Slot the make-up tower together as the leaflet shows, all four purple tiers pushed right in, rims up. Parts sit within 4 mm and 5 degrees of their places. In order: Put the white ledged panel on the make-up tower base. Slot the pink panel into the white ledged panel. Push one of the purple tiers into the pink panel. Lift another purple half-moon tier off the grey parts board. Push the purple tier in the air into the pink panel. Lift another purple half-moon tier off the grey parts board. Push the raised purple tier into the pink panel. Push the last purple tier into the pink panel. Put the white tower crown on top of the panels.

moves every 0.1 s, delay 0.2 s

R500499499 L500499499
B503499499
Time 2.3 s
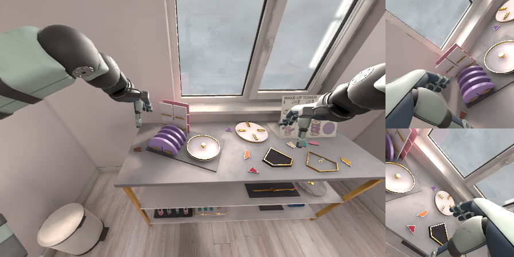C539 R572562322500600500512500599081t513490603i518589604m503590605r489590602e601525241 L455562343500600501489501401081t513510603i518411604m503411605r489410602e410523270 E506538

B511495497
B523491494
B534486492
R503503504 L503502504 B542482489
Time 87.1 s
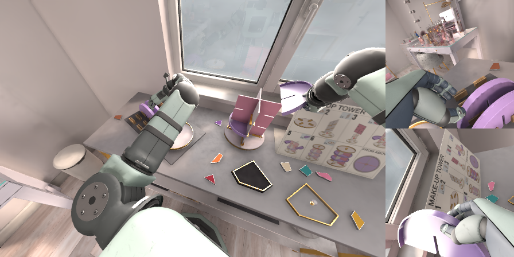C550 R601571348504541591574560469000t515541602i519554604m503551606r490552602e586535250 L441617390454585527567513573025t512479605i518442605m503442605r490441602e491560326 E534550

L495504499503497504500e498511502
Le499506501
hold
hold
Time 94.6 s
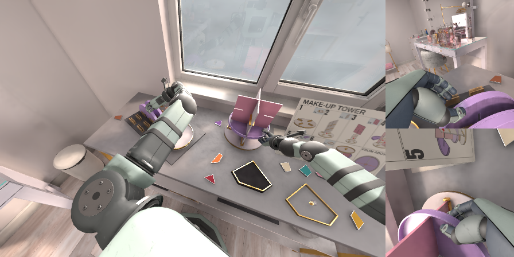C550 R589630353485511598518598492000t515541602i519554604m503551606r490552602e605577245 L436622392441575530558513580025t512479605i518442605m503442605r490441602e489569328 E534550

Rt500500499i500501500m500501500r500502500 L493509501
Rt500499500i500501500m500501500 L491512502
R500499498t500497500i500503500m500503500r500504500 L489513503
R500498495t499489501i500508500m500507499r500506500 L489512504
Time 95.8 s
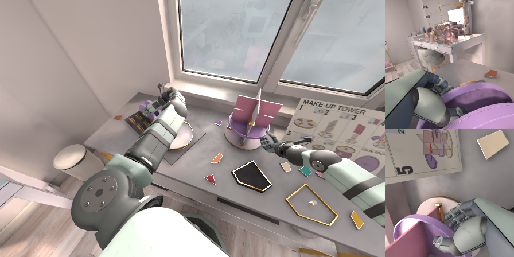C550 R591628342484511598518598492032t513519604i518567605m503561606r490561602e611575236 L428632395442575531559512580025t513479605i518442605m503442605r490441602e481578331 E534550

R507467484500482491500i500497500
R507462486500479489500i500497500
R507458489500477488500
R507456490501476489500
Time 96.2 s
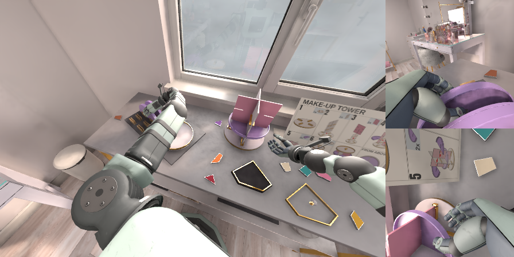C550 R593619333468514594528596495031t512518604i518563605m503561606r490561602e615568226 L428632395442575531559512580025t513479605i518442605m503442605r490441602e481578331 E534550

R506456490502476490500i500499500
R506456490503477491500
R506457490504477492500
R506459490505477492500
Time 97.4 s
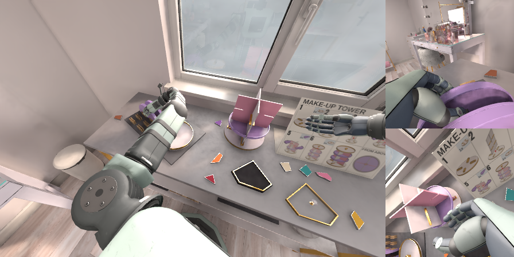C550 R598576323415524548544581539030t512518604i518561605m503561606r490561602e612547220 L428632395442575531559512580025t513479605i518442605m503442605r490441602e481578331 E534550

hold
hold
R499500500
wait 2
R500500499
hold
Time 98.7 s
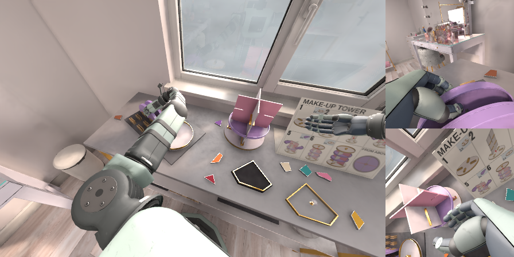C550 R598577323415524548544581538030t512518604i518561605m503561606r490561602e612547221 L428632395442575531559512580011t513470604i518448604m503445606r490446602e481578331 E534550

Lt502488496i499507497
Lt502486494
Lt502485493
L499499498t503484492
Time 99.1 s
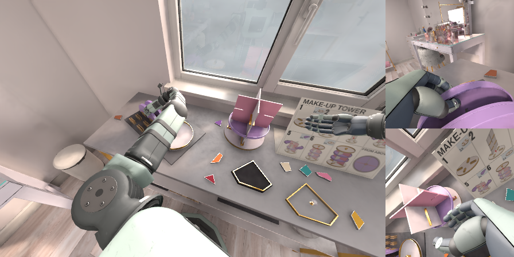C550 R598577323415524548544581538030t512518604i518561605m503561606r490561602e612547221 L428632395442575531559512580001t514463603i518451603m503450605r490447602e481578331 E534550

Lt503484492
L499499498t503484491m500502499
R499499498
hold
L499496498
L499492498
L499485498
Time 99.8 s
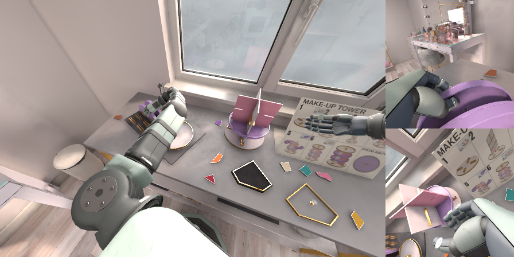C550 R598577323415524548544581538030t512518604i518561605m503561606r490561602e612547220 L428632395442575531559512580000t514461602i518449603m503449605r490447602e481578331 E534550

L500479497
L501474497
L501472498
L500475499
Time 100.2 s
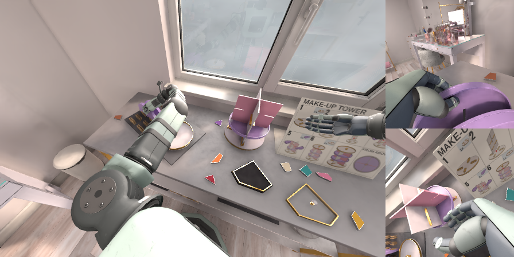C550 R598577323415524548544581538030t512518604i518561605m503561606r490561602e612547220 L428627395442575531559512580000t514460602i518449603m503449605r490447602e483574331 E534550

L499479499
L500484499
L500489498
hold
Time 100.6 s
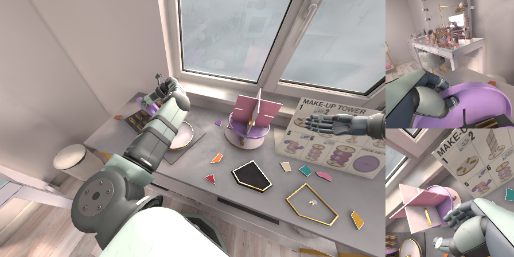C550 R598577323415524548544581538030t512518604i518561605m503561606r490561602e612547221 L428617395442575531559512580000t514460601i518449603m503448605r490447603e484568330 E534550

hold
hold
R495497502500499499500t500501500i500498500m501497499r500498500 L499493496500502500500
R489495506501498498500t500502500m501498499 L499485493501505499500
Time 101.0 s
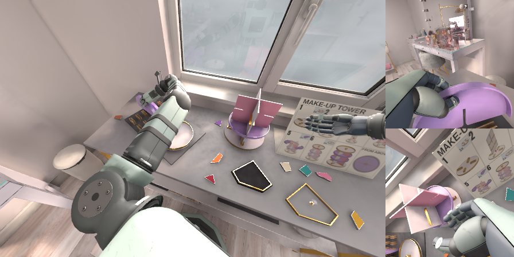C550 R598577323415524548544581538030t512518604i518561605m503561606r490561602e612547221 L428615395442575531559512580000t514460601i518449603m503448605r490447603e485567330 E534550

R481491511502496497500t501508499i500496499m500497499 L500475489503509498500
R473488516502494496500t500499500i499500500m500501500 L502468485503514497500
R466484522502493495500t500505499i500497499m500498500 L510464482504520496500
R462482526503492493500t500497501i500501501m500500501 L518464480505524495500
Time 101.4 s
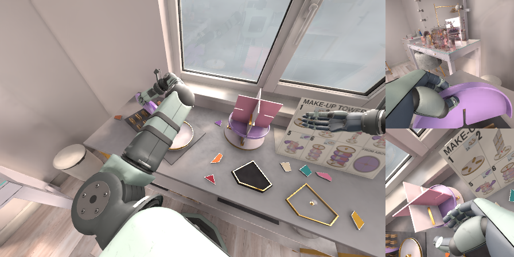C550 R595576325415525546545580540027t512520604i518559605m504559605r490560602e610545223 L428611393444576534563511577000t514460601i518449603m503448605r490447603e489558326 E534550

R460481527504491492500 L528468481505528494500
R460482527504491491500 L536472482504531493500
R461483526503491491500t500499500 L541475483503532492500e499455449
R462483525503491490500 L543476484503533492500e484456452
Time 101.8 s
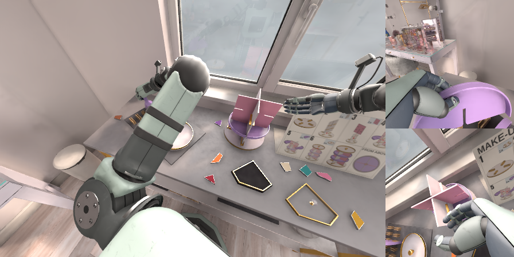C550 R578568337412532536547573549025t513521604i518558606m503559606r490560602e601539236 L437595387467576557587500550000t514460601i518449603m503448605r490447603e496532309 E534550

R464483524504491490500 L543477486502534492500
R465484522504491490500 L543476486501534492500
R471487519503493491500 L544476487499533492500
R476490516503494493500 L545477487498533492500
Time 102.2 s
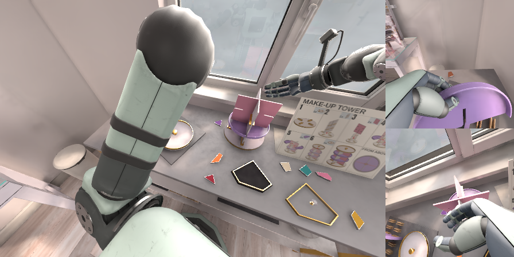C550 R562561348414543525549564559026t513520604i518559606m503559606r490560602e586533249 L456585381507574567599488502000t514460601i518449603m503448605r490447603e492514287 E534550

R483492511502495495500 L545477488498534493500
R489495507501497496500 L545477488497535493500
R495497502501499498500 L544479489496534494500e479492496
L543482491496534495500e489498505
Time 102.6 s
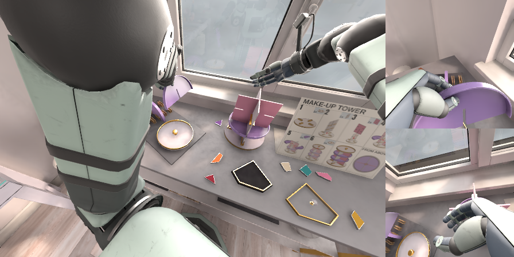C550 R552557355417552519550556567026t513520604i518559606m503559606r490560602e571531257 L477575375545572552587478456000t514460601i518449603m503448605r490447603e482505274 E534550

L542487492495534496500e489500516
L540491493494535497500e482501526
L538494495493535498500
L537496496493534498500
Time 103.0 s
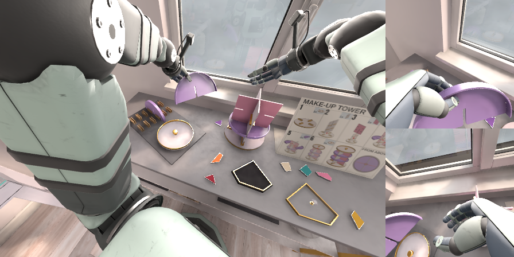C550 R551556356417553518550554568026t513520604i518559606m503559606r490560602e569532259 L497568371569570519553469421000t514460601i518449603m503448605r490447603e474503274 E534550

L538497495493534499500
L538496495494534501500
L535496495494531501500
L529496495495525501500
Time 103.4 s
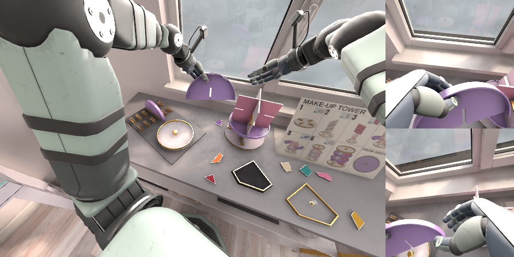C550 R551556356417553518550554568026t513520604i518559606m503559606r490560602e570532258 L513566367569569476508460409000t514460601i518449603m503448605r490447603e466505288 E534550

L521497496497518501500
L513497496498512501500
L506498496
hold
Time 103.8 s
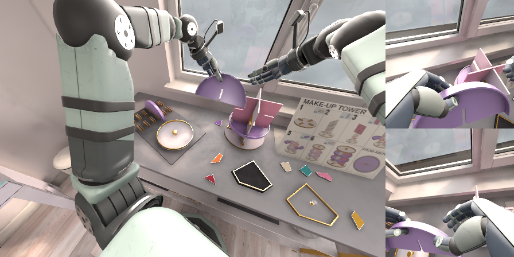C550 R551556356417553518550554568026t513520604i518559606m503559606r490560602e569531258 L525565365552568448475454415000t514460601i518449603m503448605r490447603e464513304 E534550

L500499498500500499500
hold
hold
hold
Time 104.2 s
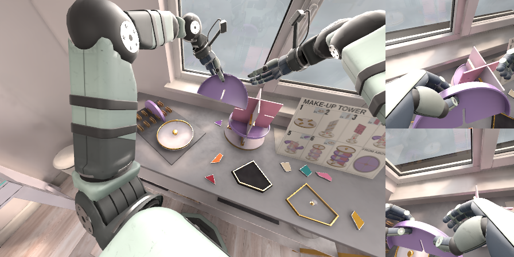C550 R551556356417553518550554568026t513520604i518559606m503559606r490560602e569531258 L526564365549567445471453417000t514460601i518449603m503448605r490447603e464515306 E534550

hold
L501499498
R501499496 L502499497
hold
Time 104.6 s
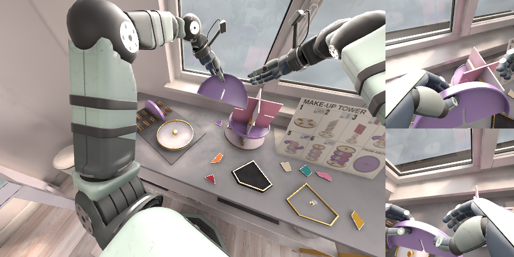C550 R551556356417553518550554568026t513520604i518559606m503559606r490560602e569531258 L526564365550567445470453417000t514460601i518449603m503448605r490447603e464515306 E534550

L501499498
hold
hold
R498501498
R497502499501500500500
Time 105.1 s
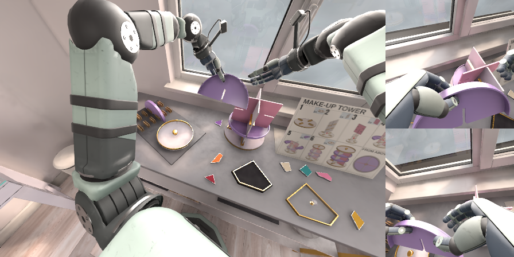C550 R551556355417553518550554568026t513520604i518559606m503559606r490560602e570531258 L527564365550567445470453417000t514460601i518449603m503448605r490447603e464515306 E534550

R495505499
R493507500501499500500
R490509501
R486510501502500500500
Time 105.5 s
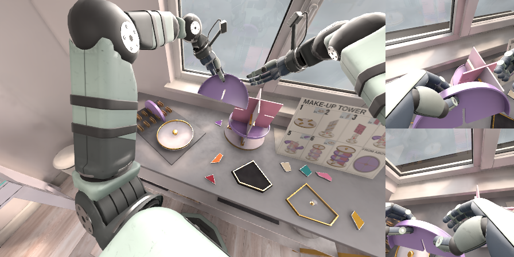C550 R549557356417553519550554568026t513520604i518559606m503559606r490560602e570531258 L527564365550567445470453417000t514460601i518449603m503448605r490447603e464515306 E534550

R484511501
R485510501
R486509501
R488506501
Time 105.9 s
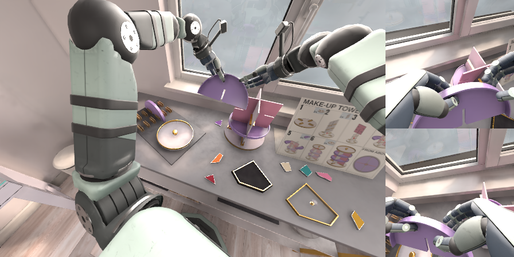C550 R544562357417553519550552569026t513520604i518559606m503559606r490560602e571533258 L527564365550567445470453417000t514460601i518449603m503448605r490447603e465515306 E534550

R492504500
R496502499
hold
hold
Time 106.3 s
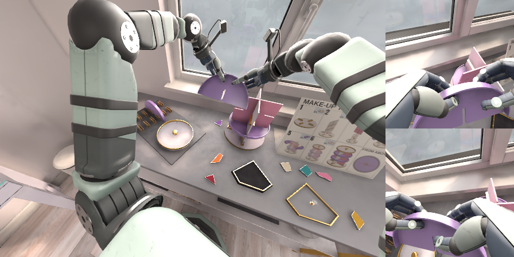C550 R539565358417553519550552569026t513520604i518559606m503559606r490560602e570534259 L527564365550567445470453417000t514460601i518449603m503448605r490447603e465515306 E534550

hold
Rt499506501i501497501m500496501r500496500
Rt500510499i501493498
Rt500511498i500493498m500496500r500495500
Rt501513497i500493498m500494499r500496500
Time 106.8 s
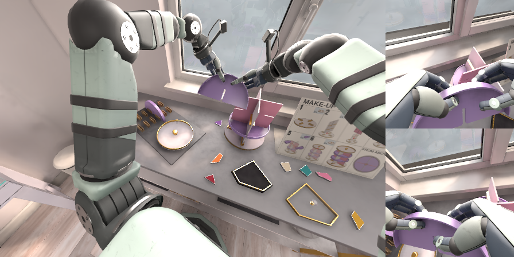C550 R539565359417553519550552569025t513521605i518558606m503558606r490559602e570534259 L527564365550567445470453417000t514460601i518449603m503448605r490447603e465515306 E534550

Rt501511498i499493498
Rt501509498i500493497
Rt502508498i499493497 Lt501496499m500503500r500501499
Rt502511497 Lt502494499m501504500r499502499
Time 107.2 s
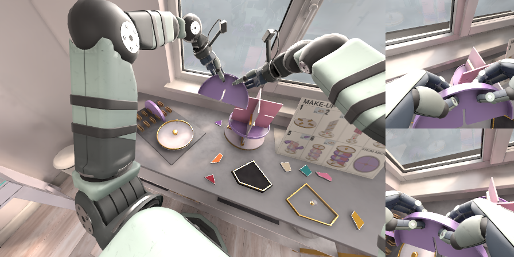C550 R539565359417553519550552569003t513535603i518550604m503551606r490553602e570534259 L527564365550567445470453417000t514460601i518449603m503448605r490446603e465515306 E534550

Rt502511496 Li500507498m501505499
Rt503513495m500498499 Lt503492498m501506498
Rt504515493m500497498 Lt503489496
Rt504515492i500492497m500496498 Lt504487494m499504498r501499500
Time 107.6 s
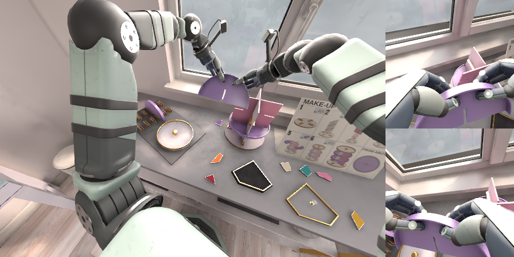C550 R539565359417553519550552569000t513539603i518550604m503551606r490553602e570534259 L527564365550567445470453417000t514462603i518450603m504450606r489448602e464515306 E534550

Rt504516491m500495497 Lt502490495i499505498m499503498
Lt500497499i500502499m500501499r500499500
Lt500501501i500501500m501500500r499500500
Lt500502501i501500500m501500500r499500500
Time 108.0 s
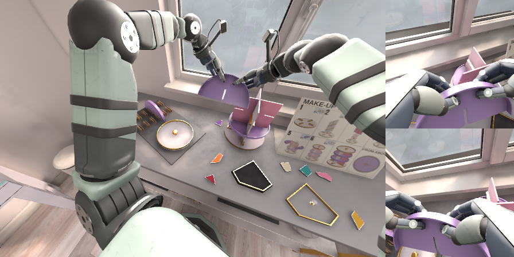C550 R539565359417553519550552569000t514540602i518552604m503552606r490553602e570534259 L527564365550567445470453417000t515461603i518449604m503450606r489448602e464515306 E534550

Lt500502500m501499500r500499500
Li500499500m500499500
Lt500503500i500497500m500497500r500496500
Lt500510500i499491500m500494499r500493500
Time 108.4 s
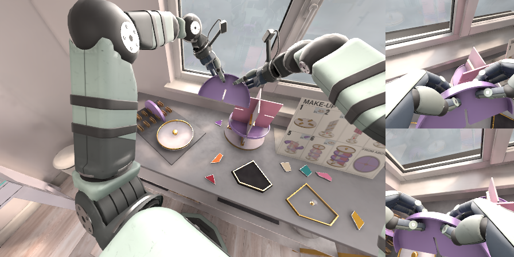C550 R539565359417553519550552569000t515541602i519552604m503552605r490553602e570534259 L527564365550567445470453417003t514463604i519448604m504449606r489447602e464515306 E534550

Lt499516501i499487501m500492500r500491500
Lt499515500m499493499
Lt499510500m499496500
Li500499500r501500500
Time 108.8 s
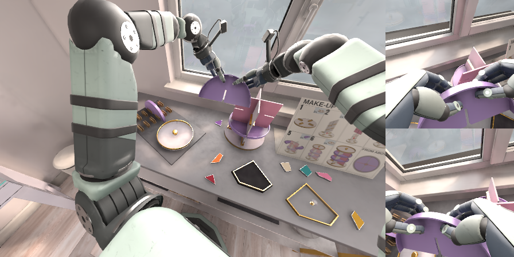C550 R539565359417553519550552569000t515541602i519552604m503552605r490553602e570534259 L527564365550567445470453417018t514472604i518440604m504443605r489440602e464515306 E534550

Li500501500r501502500
hold
Li500502501r500501500
L500499497i500503501
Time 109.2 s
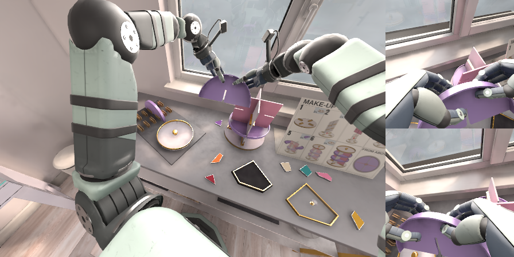C550 R539565359417553519550552569000t515541602i519552604m503552605r490553602e570534259 L527564365550567445470453417032t513482604i518435605m503439605r490439602e464515306 E534550

Li500503500
L499497499i500503500
L497496502
L495493505
L493490508i500501500
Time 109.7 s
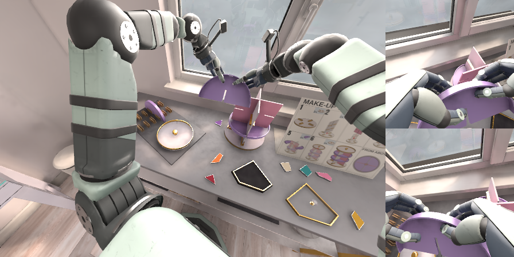C550 R539565359417553519550552569000t515541602i519552604m503552605r490553602e570534259 L527564365550567445470453417030t513482604i518438605m503439605r490439602e464515306 E534550

L492487512
L490485514
L492487511
L494491507
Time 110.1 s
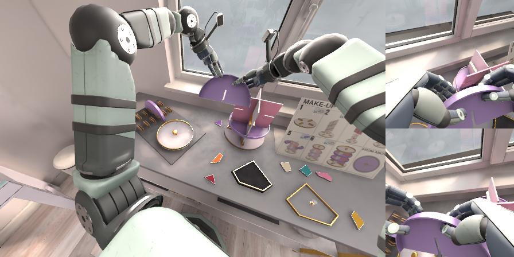C550 R539565359417553519550552569000t515541602i519552604m503552605r490553602e570534260 L524560369550567445470453417030t513482604i518439606m503439605r490439602e461518310 E534550

L497494502
hold
R500499497
hold
